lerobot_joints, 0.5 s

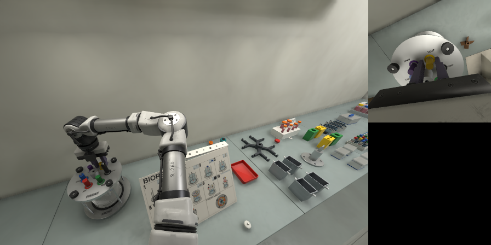R joints 24 105 -95 94 -76 84 75, 740 212 206, 1 0 -100, -11 -99 0, 27. Torso joints 689. Base. Camera 253 -30 699, 78 -28 -56, -34 -94 0
{"j1.pos": 23.9, "j2.pos": 104.5, "j3.pos": -94.8, "j4.pos": 93.8, "j5.pos": -76.5, "j6.pos": 84.0, "j7.pos": 74.9, "grip.pos": 25, "t1.pos": 688.6, "forward.pos": 0.0, "left.pos": 0.0, "turn_left.pos": 0.0}

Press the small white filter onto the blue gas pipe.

{"j1.pos": 23.6, "j2.pos": 104.6, "j3.pos": -94.8, "j4.pos": 93.0, "j5.pos": -75.9, "j6.pos": 84.8, "j7.pos": 74.5, "grip.pos": 25, "t1.pos": 688.5, "forward.pos": -0.1, "left.pos": 0.0, "turn_left.pos": 0.0}
